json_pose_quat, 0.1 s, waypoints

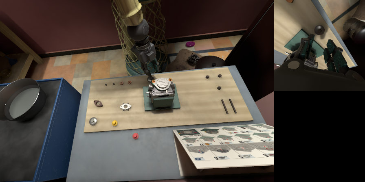R 513 -515 114, 26 3 -96, 18 98 8, 40. Camera 785 -843 670, -39 29 -87, 74 67 -10
{"arm": {"position": [0.513, -0.515, 0.114], "rotation": [0.130, 0.095, 0.987, 0.028], "gripper": 0.040}}

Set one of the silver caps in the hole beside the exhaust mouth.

{"arm": {"position": [0.507, -0.515, 0.066], "rotation": [0.008, -0.184, 0.983, 0.000]}}
